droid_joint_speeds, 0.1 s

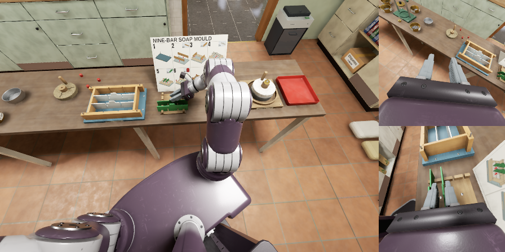R joints 34 31 67 48 -114 -65 -141, 495 -260 84, 41 73 -55, 87 -50 -2, 19. L joints 50 -14 34 100 -110 -46 -102, 437 404 390, 82 -6 -57, -9 -100 -1, 39. Torso joints 710. Base. Camera -5 -36 766, 39 -26 -88, -56 -83 0

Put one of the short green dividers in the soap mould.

[0.00, 0.19, -0.04, -0.12, 0.02, 0.02, -0.04, 0.80, 0.00, 0.00, 0.00, 0.00, 0.00, 0.00, 0.00, 0.58, 0.000, 0.000, 0.000, 0.00]
